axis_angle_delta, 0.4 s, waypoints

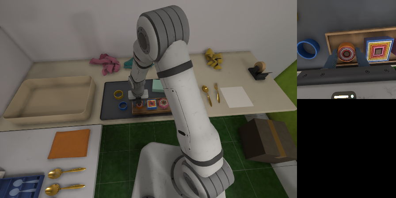R 416 297 845, 0 0 -100, 26 -97 0, 45. Camera -6 163 1559, 55 10 -83, 18 -98 0

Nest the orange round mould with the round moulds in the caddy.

position: 0.0 0.0 -0.2; gripper: 6.0
